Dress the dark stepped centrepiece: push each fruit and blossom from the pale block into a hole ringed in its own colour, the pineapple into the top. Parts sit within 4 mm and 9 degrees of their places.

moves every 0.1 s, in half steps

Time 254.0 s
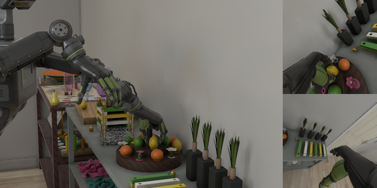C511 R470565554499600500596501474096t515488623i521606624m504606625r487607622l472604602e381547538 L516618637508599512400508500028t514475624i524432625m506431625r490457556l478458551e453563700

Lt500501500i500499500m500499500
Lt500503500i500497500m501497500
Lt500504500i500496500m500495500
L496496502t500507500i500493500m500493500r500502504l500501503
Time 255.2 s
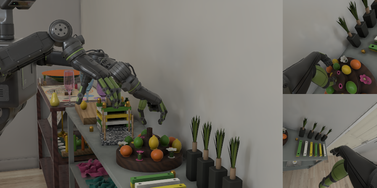C511 R470565554499600500596501474096t515488623i521606624m504606625r487607622l472604602e380547538 L515601644508599512400509499043t515482624i524424626m506424625r490459565l478460558e457555711

L488446604500494500500r500501501
L486454606500494500500r500501501
L486460606502494500500l500501501
L486462608502494500500e494480592
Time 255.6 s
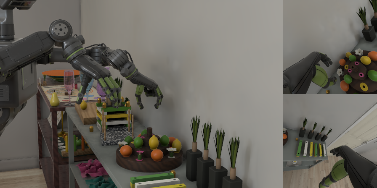C511 R470565554499600500596501474096t515488623i521606624m504606625r487607622l472604602e380547538 L512591666509599513401510495043t515482624i524424626m506424625r490460566l479461559e458551732

L486464610502494502500e488480594
L486468612500492502500e480486594
L484470610500492500500e474492592
L484470610502492500500e471488584
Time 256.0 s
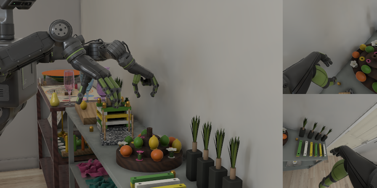C511 R470565554499600500596501474096t515488623i521606624m504606625r487607622l472604602e380547538 L509584690508599513401510490043t515482624i524424626m506424625r490460566l478461560e454548753

L484472610502490500500e465490583
L484474612500490500500e459490581
L482476610500490500500
L482476612502490500500
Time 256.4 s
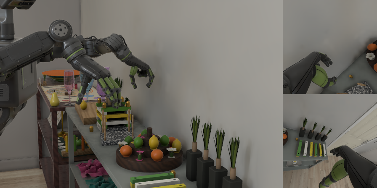C511 R470565554499600500596501474096t515488623i521606624m504606625r487607622l472604602e380547538 L505578716508599514402510482043t515482624i524424626m506424625r490460566l478461560e445546771

L480478610502488500500
L480478610500488500500
L480478612500488500500e437492563
L478480612502486500500
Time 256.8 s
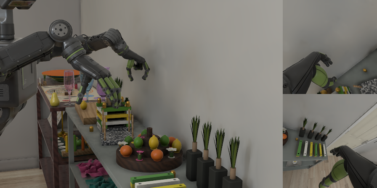C511 R470565554499600500596501474096t515488623i521606624m504606625r487607622l472604602e380547538 L501574740507599516404511474043t515482624i524424626m506424625r490460566l478461560e432545786

L476482610502486498500
L474484610502486498500
L472486610500486500500
L470486611500484500500
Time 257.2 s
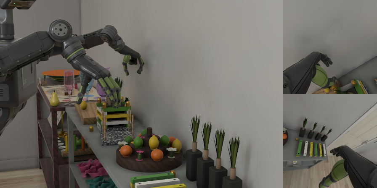C511 R470565554499600500596501474096t515488623i521606624m504606625r487607622l472604602e380547538 L495571763506598517408511464043t515482624i524424626m506424625r490460566l478461560e417545796

L466488609502484498500
L462492607502484498500
L460496605502482498500
L456500605502482500500
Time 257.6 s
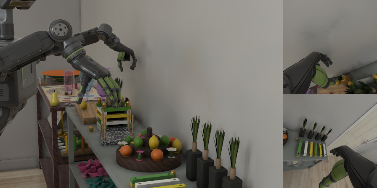C511 R470565554499600500596501474096t515488623i521606624m504606625r487607622l472604602e380547538 L487570786505598518413513452043t515482624i524424626m506424625r490460566l478461560e401546803

L454506603502482500500
L450512601502482498500
L450520597502482498500
L452528599500480498500
